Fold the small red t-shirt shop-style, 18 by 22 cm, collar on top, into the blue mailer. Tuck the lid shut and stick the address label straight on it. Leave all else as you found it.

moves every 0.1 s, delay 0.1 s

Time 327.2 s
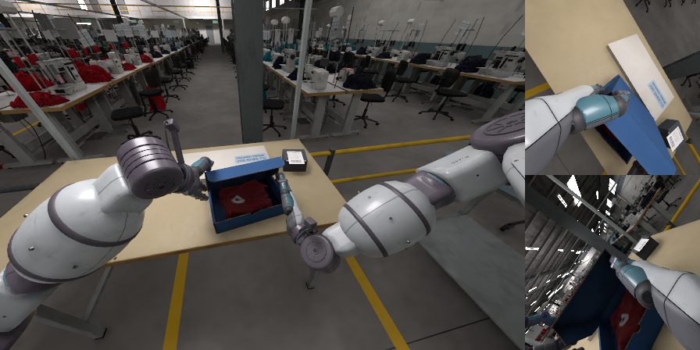C539 R498609354408505538538507592034t573628592i537675621m506690626e625544326 L476590353575546548564429470066t579404602i537323620m507311626e373606266

Ri501499502 L505503504496499504500
Ri501499502 L504505500499500503500t497496496
R500500499 L503507496502500502500t497495495
R500501499i502500501 L502508495503500501500t496495495
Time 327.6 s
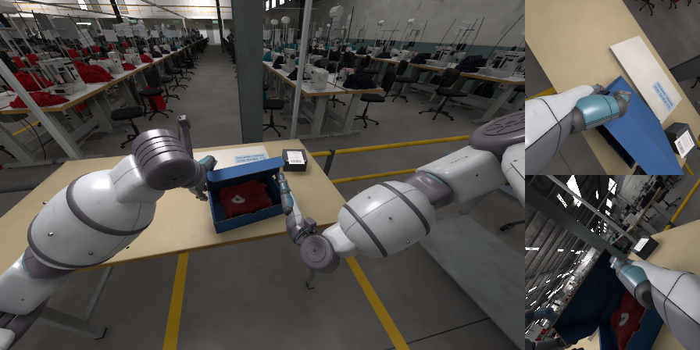C539 R497609353408505538538508592034t573628592i537675621m506690626e625544325 L478592354570553547569432474067t579404601i537323620m507311626e376604271

Ri502501499 L502509495504501500500t497496496
R500501500i502502498 L503509495504501500500t498498497
R500502500 L503509495504500500500t499500498
R500503499 L502509495504500501500
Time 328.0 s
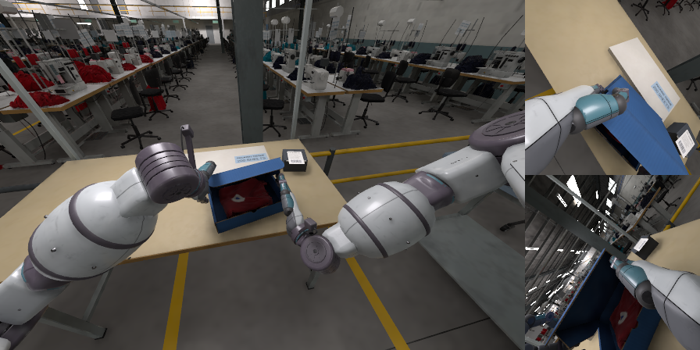C539 R498609353408505538538508592035t573628592i537677620m506690626e625544326 L478595352569552550570435471063t578400596i536323620m507311626e375607268

R500504498 L502509495504500501500
R500505497i502500500 L502509495504501500500
R501505497 L502509496504501500500t498499501
R501505498 L502509496504500500500t496499500e496503491
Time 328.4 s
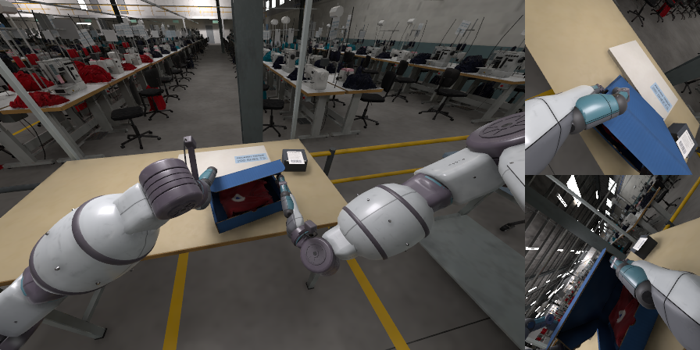C539 R498611352408505538538508592036t573628592i537678619m506690626e625545326 L479599350568551552571438467064t579401595i537323620m507311626e375609265

R501505498 L502509496504500500500t497500501
R500505498 L502509496503500501500t498501501
R500505498 L502509497503500501500
R500505498i502499501 L502509497503500500500t499502501
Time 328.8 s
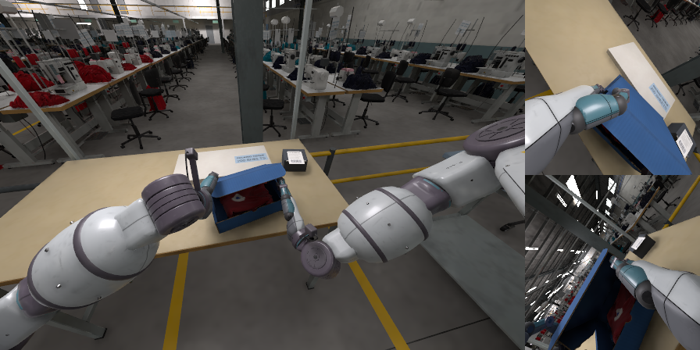C539 R498613352408505538538508592036t573628592i537679618m506690626e624547326 L479602349567549555572441464064t578402596i536324621m507311626e373610262

R500506498 L502509497504500500500
R500506498i503498502 L502508497504500500500
R501506498 L502509497503501500500
R501505498i502497503 L502509497503501501500
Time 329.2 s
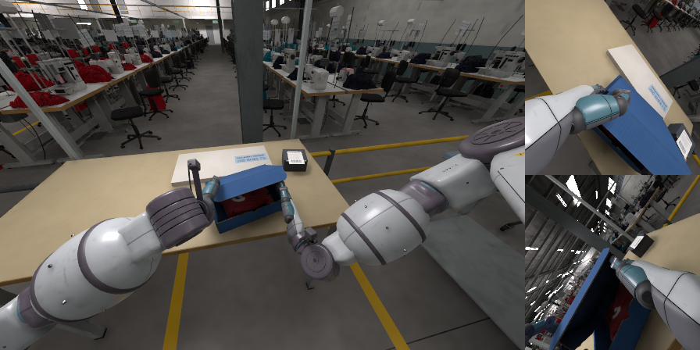C539 R498615351408505538538508592036t573628592i538679618m506690626e624549326 L480605348567547558573444461066t578404597i537324621m507311626e373613258

R500504498 L501508497503500501500
Ri502497503 L501505498
R500501500 Lt496497498
Lt495496497
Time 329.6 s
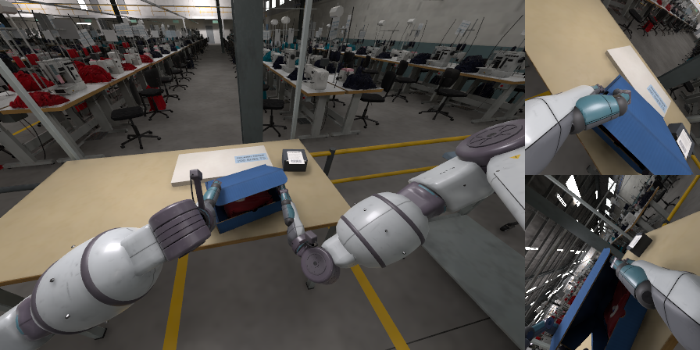C539 R499617350408505538538508592035t573628592i538677619m506690626e623550326 L480608347566546559574447459066t578404597i537324622m507311626e373614255

Ri501498502 Lt493493496
Lt494493497
R499500500m500501499 Lt496493499
R500500500500500500500 L500500500500500500500t500496501
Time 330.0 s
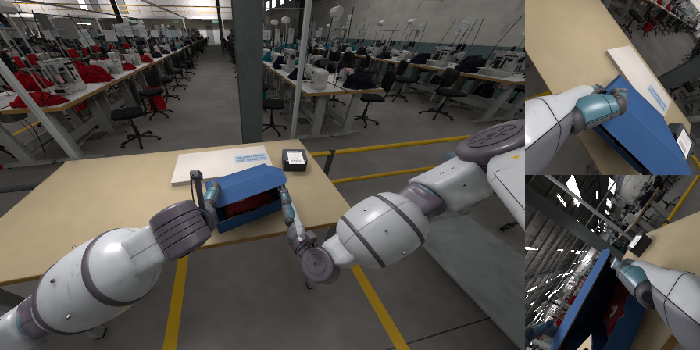C539 R499617350408505538538508592035t573628592i538676620m506689626e623550326 L480608346566546559574447459062t574399594i536324621m507311626e373614255

Rm500501498 Lt504499503
R501500499i500499502m500499500e496495503 Lt508504505
R501500498e493492505
R501500497i500499501e492491506 Lt504504502
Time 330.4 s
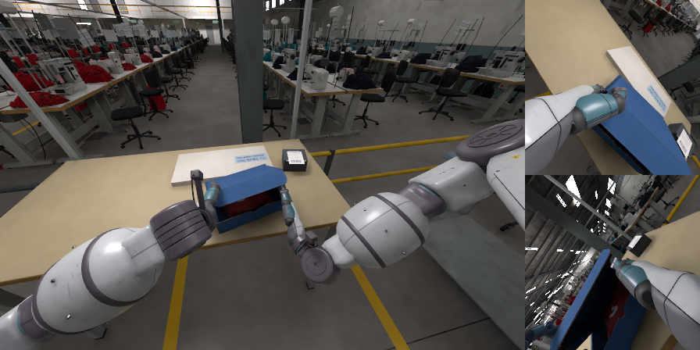C539 R499617350408505538539508592035t573628592i538676620m506690625e623549327 L480608346566546559574447459060t579397597i537324621m507311626e373614256

R501500497i501499501e492493505 Lt503505502
Re497497502 Lt503506502
R500499499
Ri501499501 Lt500502500
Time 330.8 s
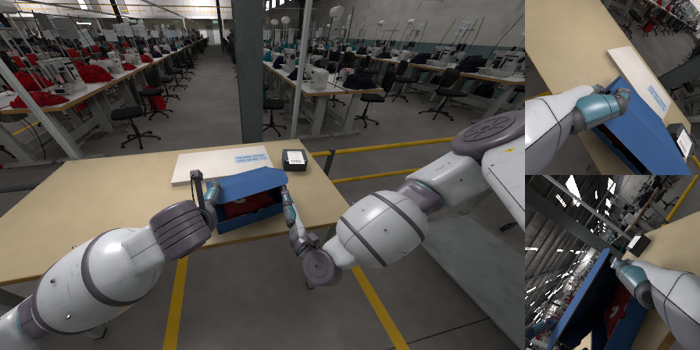C539 R500617349408505538539508592035t573628592i537677620m506689625e621547328 L480608346566546559574447459066t585404600i537325622m507311626e373614255

R500500500500500500500 L500500500t495497499
Ri502499501 Lt490492497
Lt489491497
Lt490492497
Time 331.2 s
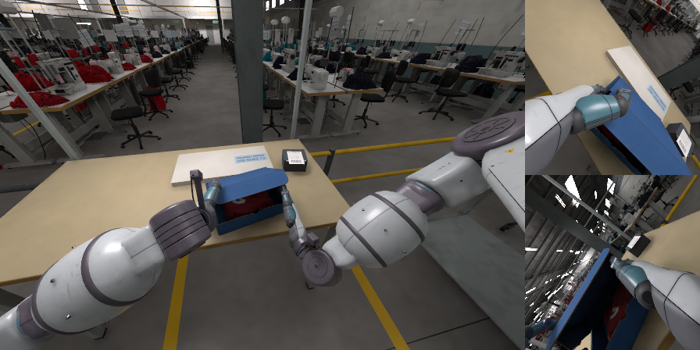C539 R500617349408505539539509592035t573628592i538677620m506689625e621547328 L480608347566546559574447459066t583404600i537325622m507311626e373614255

Ri501500500 Lt492493498
Lt498496500
Lt504499502
Lt511505504
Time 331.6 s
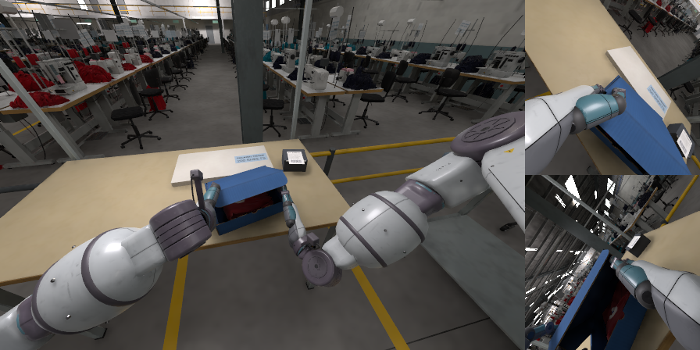C539 R500617349408505539539508592035t573628592i538677619m506689625e621547328 L480608346566546559574447459059t576396598i536324621m507311626e373614256

Ri500499501 Lt515510504
Lt505505501
Lt504505501
Ri501498502 Lt504506501
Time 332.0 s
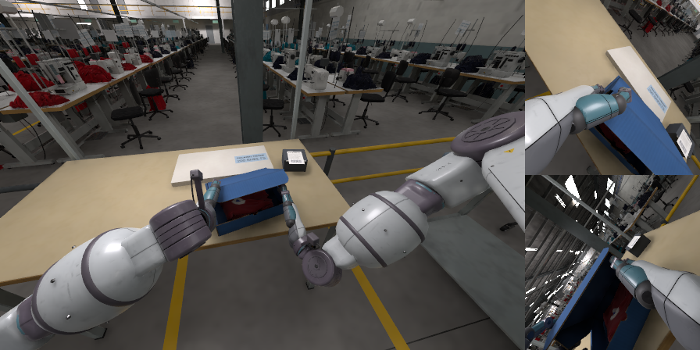C539 R500617349408505539539509592036t573628592i537678618m506689625e621547328 L480608346566546559574447459066t590404602i537325622m507311626e373614255

Lt503506501
Lt502504501
Ri500499502 Lt496498500
Lt493494499
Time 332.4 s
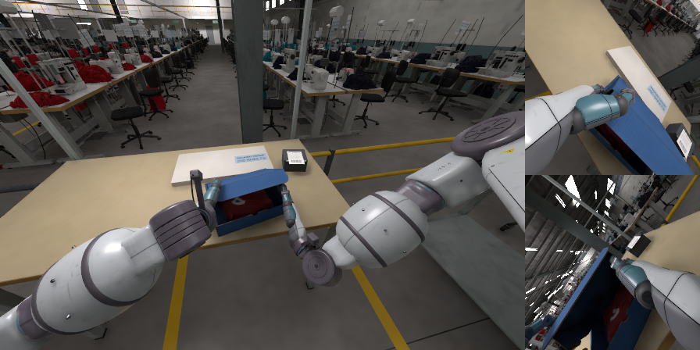C539 R500617349408505539539508592035t573628592i538677619m506689625e621547328 L480608346566546559574447459071t593409603i537324621m507311626e373614255

Lt492493498
R501501499 Lt490491497
R502501498 Lt490491497
R503502498
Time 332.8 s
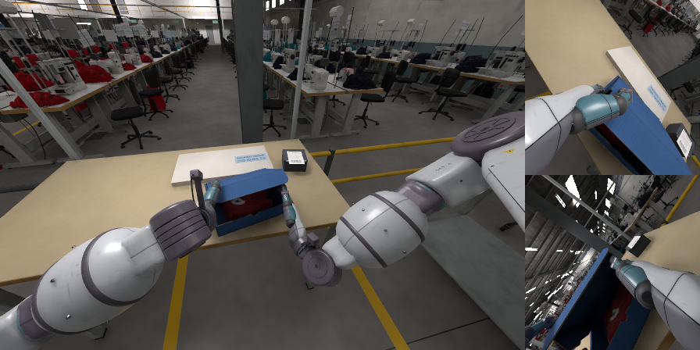C539 R500617349408505539539508592035t573628592i537677620m506689625e621547328 L480608347566546559574447459066t587404602i536324621m507311626e373614256

R503502498 Lt496497499
R503502498i501499501 Lt502503500
R503501498
R503502499i501499500
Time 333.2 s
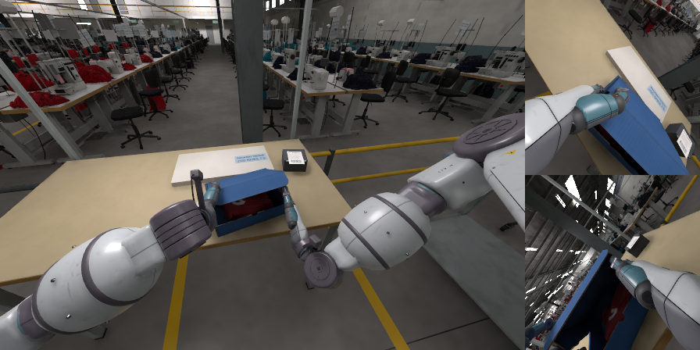C539 R501618348408505538539508592035t573628592i537677620m506689625e622548328 L480608346566546559574447459062t583400600i536324621m507311626e373614256

R503502499i501500499 Lt500501500
R503501499i501500500 Lt501502500
R503500499 Lt501503501
R504500499i499500500
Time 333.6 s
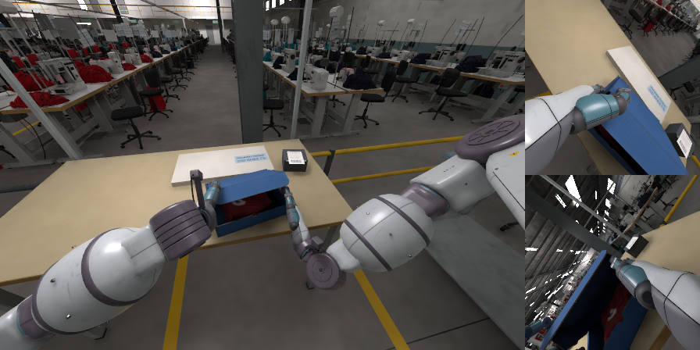C539 R502619348408505538539508592035t573628592i538677619m506689625e623548327 L480608346566546559574447459065t586403601i537324621m507311626e373614255

R504501499 Lt497499500
R504501500 Lt495497499
R504501500 Lt495496498
R505500500 Lt495496498
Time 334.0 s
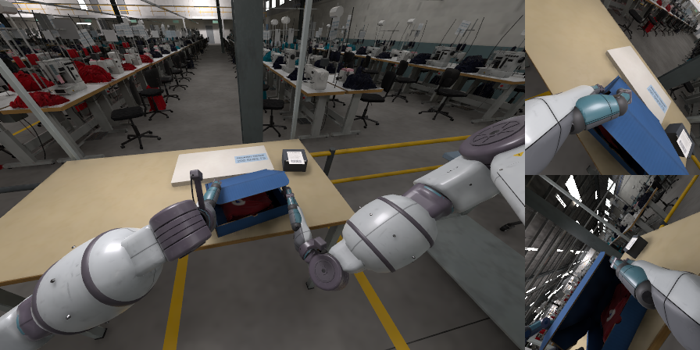C539 R504619347408505538539508592035t573628592i538677619m506689625e624548326 L480608347566546559574447459066t585404601i537324621m507311626e373614255

R505500499 Lt495496497
R504500500 Lt495496498
R504500500 Lt496497498
R504500500 L500500500t498498498
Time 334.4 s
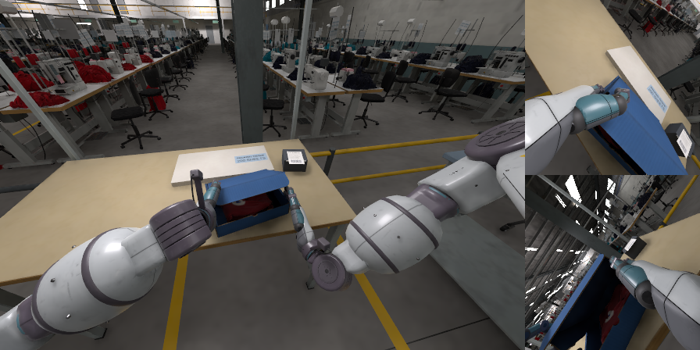C539 R506619347408505538539508592035t573628592i537677619m506689625e626547325 L480608347566546559574447459063t582401599i537324621m507311626e373614256

R503500499 Lt499500499
R502500500
hold
Lt500500501
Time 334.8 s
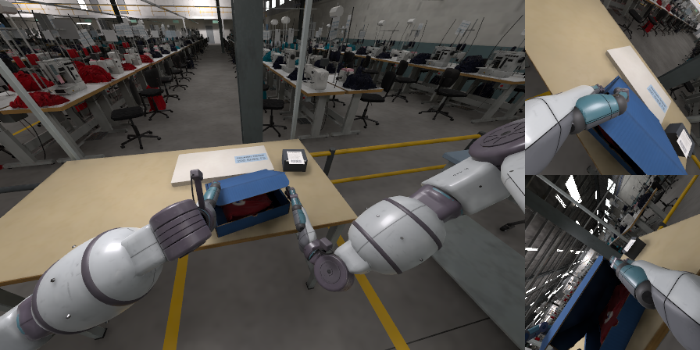C539 R507619347408505538539508592035t573628592i537677619m506689625e627547324 L480608347566546559574447459063t581401598i537324621m507311626e373614256

Lt499500501
R503497500501500499500
R511490499503499495500
R519484498506497492500 Lt498499500
R523481498507497491500
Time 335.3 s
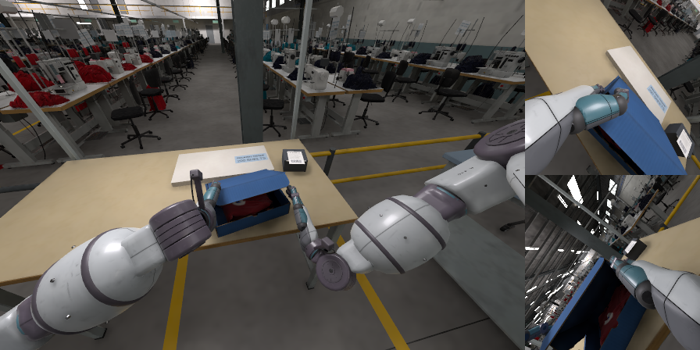C539 R509618347408507538538505592035t573628592i537677619m506689625e630545322 L480608346566546559574447459063t581401599i537324621m507311626e373614255

R520481499507497491500e523474479
R511479501508497489500 Lt500499500
R503479503509496487500 Lt502500501
R499479503510496486500 Lt504500501
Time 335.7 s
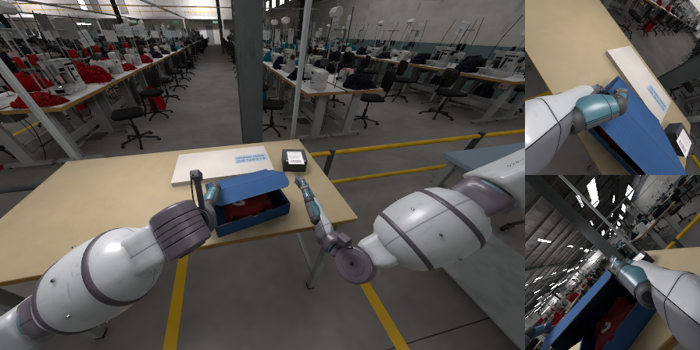C539 R516610347408516535534490594035t573628592i537677619m506689625e639534314 L480608347566546559574447459063t581400599i537324621m507311626e373614256

R500478503510496487500 Lt506501502
R500478502510496487500 Lt505501502
R500478502510496487500 Lt499500500
R500485502507497491500 Lt500501500
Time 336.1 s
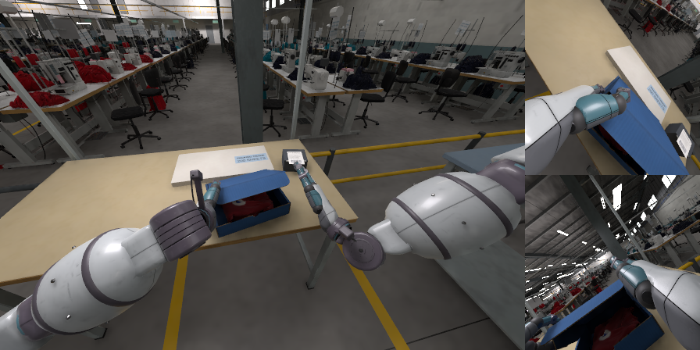C539 R516602348410528533524471592035t573628592i537677619m506689625e642523309 L480608347566546559574447459064t587401601i537324622m507311626e373614255

Lt501503501
R500499500500499499500 Lt503505501
Lt503506502
Lt499501500
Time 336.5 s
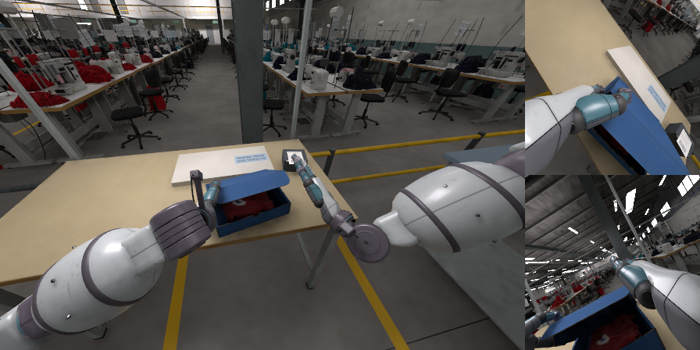C539 R517598348412534532519463591035t573628592i537677619m506689625e643519307 L480608347566546559574447459066t588404602i537325622m507311626e373614255

R500500500 Lt496497499
Lt494495498
R498495500502499497500 L496496499t488470491i501498498
R495488501505498493500 L490488498499501501500t481464487
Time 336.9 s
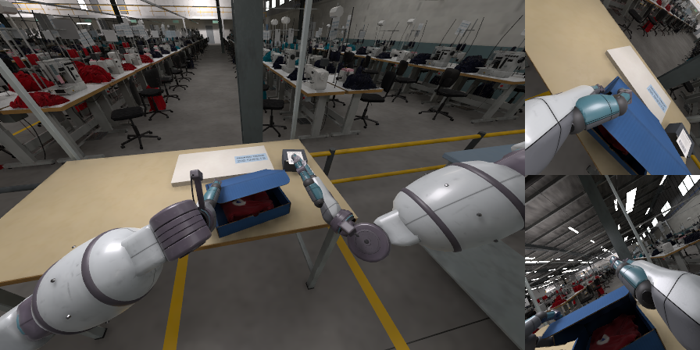C539 R517598348412534532518463591035t573628592i537677619m506689625e643518307 L480608347566546559574447459065t586403602i537325622m507311626e373614255

R491481501508497490500 L484480497499502501500t484471488
R490479501509496488500 L482478496499503501500t492490495
R490481501508497488500 L482482500497505502500t497499501e481477498
R492484502507497490500 L482488509495510505500t501502502
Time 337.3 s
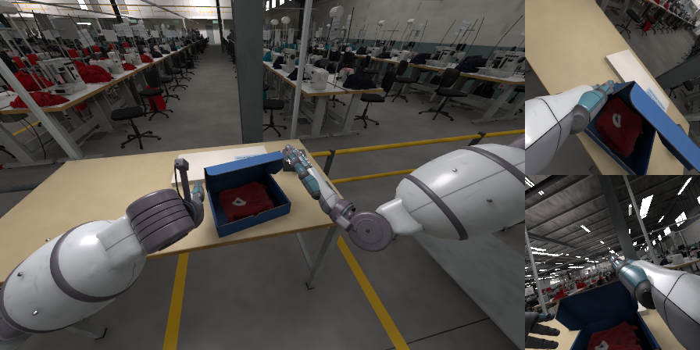C539 R514591348416543532508451587035t573628592i537677619m506689625e641510306 L474600345567548556574448457034t573371590i538323620m507311626e368610255

R493487502507497491500 L481491516493513506500t501501501
R493488502507497491500 L481493517492514507500t499500500
R492488501507497491500 L481492516493514507500t499500500
R492487500507497490500e485473499 L481493515493514507500
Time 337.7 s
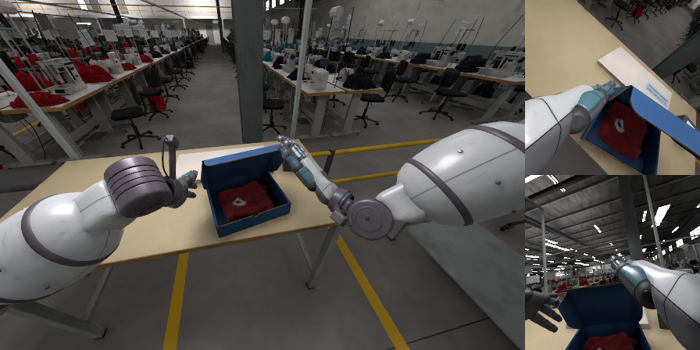C539 R511586349421551533497442581035t573628592i537677619m506689625e637500305 L467597350571559539570449449035t573372592i538323620m507311626e361598255

R493488501507497490500e484473499 L481493516493514507500
R492487501507497491500e484474498 L482493516493514507500
R492488502507498491500e490480497 L483493517493514507500
R493488502506498491500e499489493 L483494517493513507500
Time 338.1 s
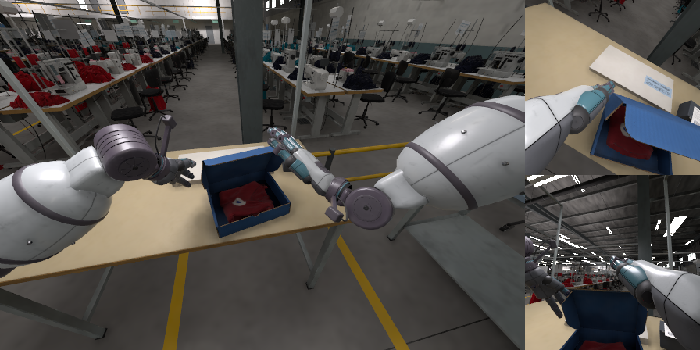C539 R508581349426558536485435575035t573628592i537677619m506689625e631489305 L459595356570569517563450441035t572372591i538323620m507311626e358589259

R494489502506497492500e503492492 L488495518493513507500
R495493501505497493500e497491496 L498501520493513507500
R495496501505498494500e494491499 L506504523493513507500
R495496501505499494500e496494499 L508505524493513506500
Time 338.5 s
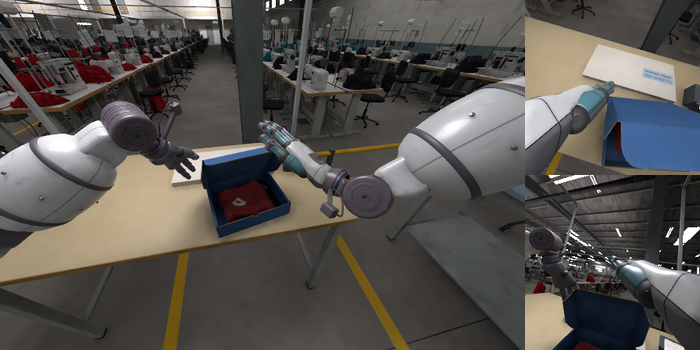C539 R505578350432563538475431568035t573628592i537677619m506689625e630485303 L455594363565576496556449435035t572372591i538323620m507311626e360583267

R496497501504499494500e500497498 L508507524494513506500
R496495500504498495500e501497497 L508505524494512507500
R496495500504498495500e498495498 L509505523494512507500
R496496500504498495500e494492499 L509506523494512507500
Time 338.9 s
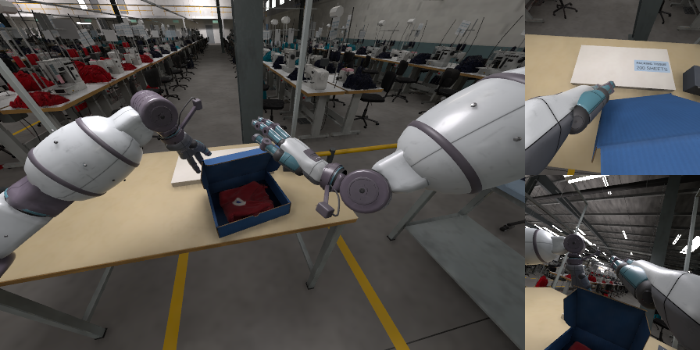C539 R504576350436566541468429563035t573628592i537677619m506689625e629482302 L458597372555580477548447430035t572372591i538323620m507311626e369579280

R495496501504498494500e492490499 L508506524494513507500
R495497500504498494500e495493499 L508507524494513507500
R495496500505498494500e498496498 L509507523494513506500
R496496500505498494500e499498498 L510506523494512506500
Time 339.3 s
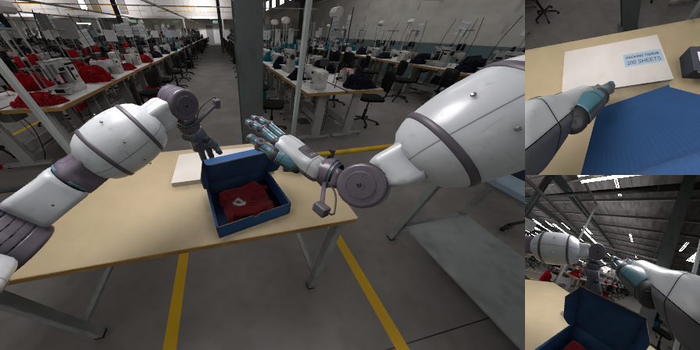C539 R502575350441568543460429558035t573628592i537677619m506689625e626479302 L461600381542581459539444427035t572372591i538323620m507311626e380574293

R496496500504499495500e499499499 L513508519495511506500
R496497500503499496500e502500499 L519511513497508505500
R497499500503499496500e503502500 L524515507499505503500
R497499500503499496500e503503500 L525516505499504502500
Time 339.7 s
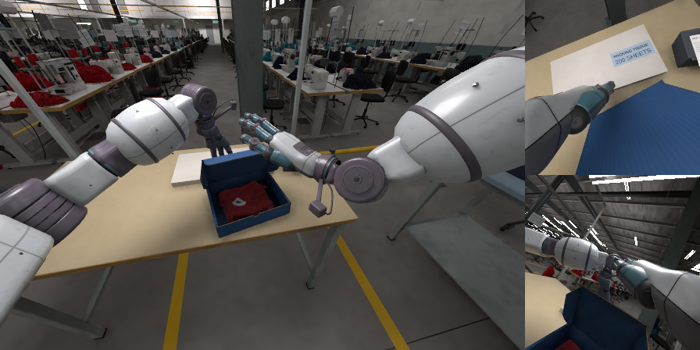C539 R500574351445570546454429553035t573628592i537677619m506689625e626478301 L467604387529580448533441427035t572372591i538323620m507311626e392570303

R497497500503498497500 L525515506499504502500
R497498500503498497500 L525516506498504503500
R498499501502499497500 L521512505499503502500
hold
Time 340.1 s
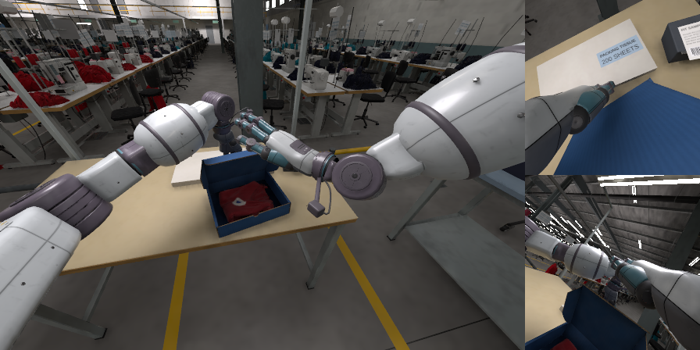C539 R499573351448570548449429548035t573628592i537677619m506689625e626478301 L477610390524580445531440426035t572372591i538323620m507311626e402571308

L501502500500500500500
L499500499
hold
R500500500t503498501i500498502m500500501
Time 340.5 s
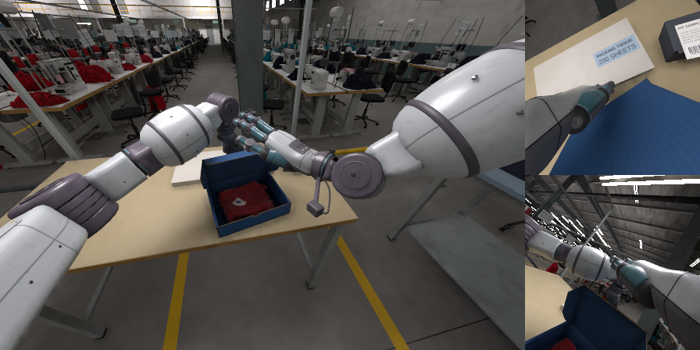C539 R499573351448571548448429548035t573628592i537677619m506689625e625477301 L478611390523580444530440426035t572372591i538323620m507311626e405572310

Rt522478513i498489512m500492508
Rt526443536i495472525m499473520
Rt501409553i493460529m499454525
Rt448391549i495470519m499455518
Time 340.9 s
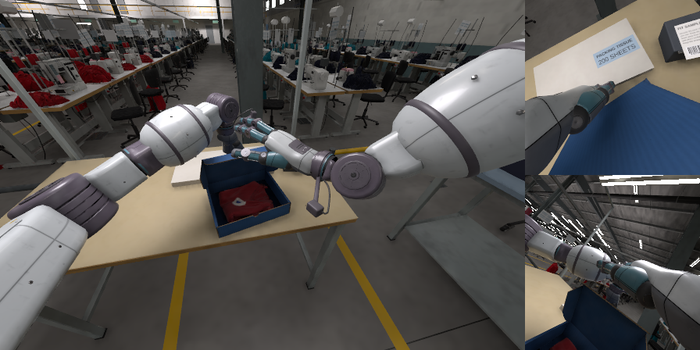C539 R499573351448571548448429549052t598593615i534659638m506671640e624477301 L478611390523580444531440426035t572372591i538323620m507311626e404572310

Rt430413527i497481509m500469509
Rt446453508i499490504m500485503
Rt475477497
Rt492489497
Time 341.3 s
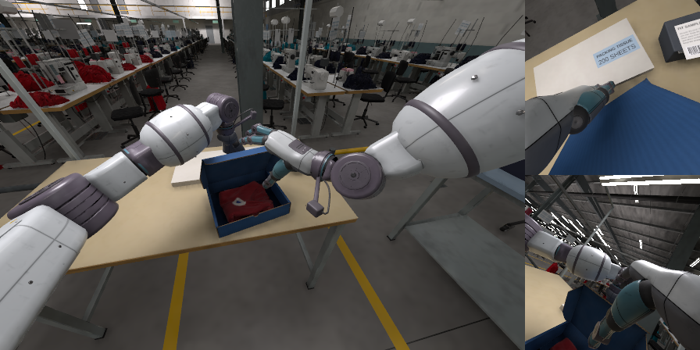C539 R499573351448571548448429548117t531494654i530632653m506632654e624477301 L478611390523580444531440426035t572372591i538323620m507311626e404572310

Rt493494498
hold
hold
R502499500i500498501m500499500 L499499500501500500500
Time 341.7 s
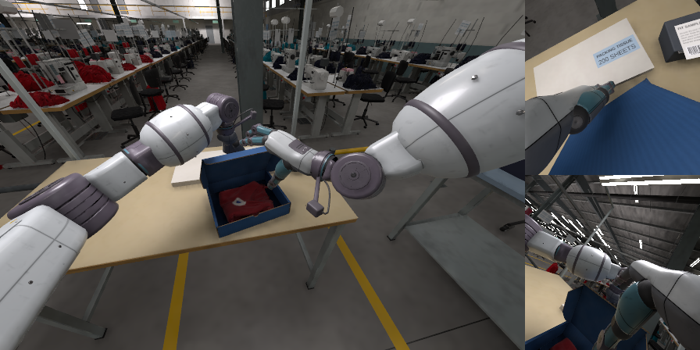C539 R499573351448571548448429549119t523486652i530629654m506631654e624477301 L478611390523580444531440426035t572372591i538323620m507311626e404572310

R511497502500499499500t499503501i500493501m500496500 L491492503504502500500
R520495504500497499500t499507501i500490501m500492500 L483483505507504500500
R526493505499496499500t499510501i500489500m500490500 L478478506509504500500e479487493
R527494505499496499500t500511500i500490499m500489500 L479478506509504500500
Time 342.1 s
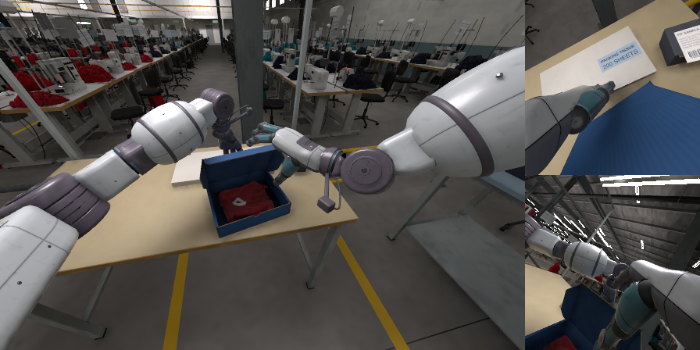C539 R504572352448571547446430547111t521492653i530620655m506625654e630478297 L474607391521583449528445421035t572372591i538323620m507311626e401570308

R527494505499497498500t500510500i500490500m500489500 L478479506509504500500
R525495507499497498500t500510500i500490500m500489500e534520471 L478481505509505500500
R522496510499496498500t500510500i500489500m500489500e533526475 L479484500511506500500
R521499513498496499500t500511500i500489500m500489500 L480487494513507500500
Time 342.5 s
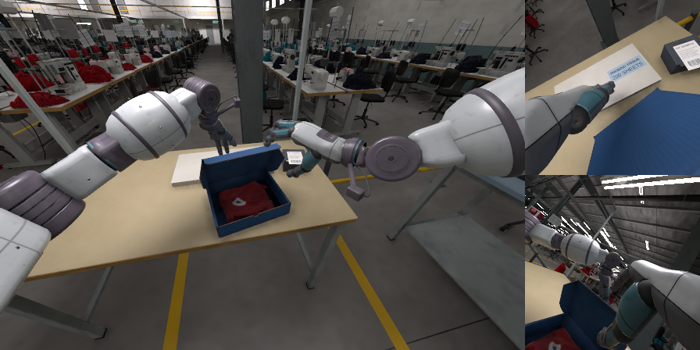C539 R515569354447573543443432545084t521504653i530607655m506611654e645484285 L465599394518590460522456413035t572372591i538323620m507311626e393566305

R520501515498496499500t500511500i500489500m500489500 L481490489514508500500
R519501516499496498500t500511500i500489500m500489500 L480490488514507500500
R519501515499496498500t500510500i500490500m500489500 L480491489514507500500
R519502514499496498500t500509500i500495500m500490500 L481491490514507499500
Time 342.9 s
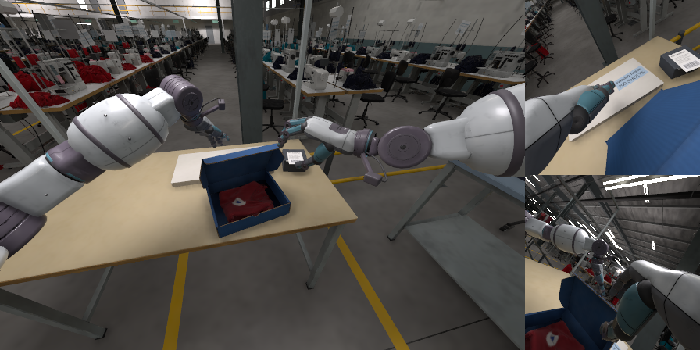C539 R523570361446575539438434542057t521518653i530593655m506597654e657498278 L456594391514596477513476404035t572372591i538323620m507311626e380567295

R515502512499497499500t500508500i500497500m500495500 L485494491511506499500
R512501510499498499500t500503500m500497500 L489496493508504500500
R508501508499498499500t500503500 L491496496506503500500e487498487
R508501507i500498500 L491497496505503500500
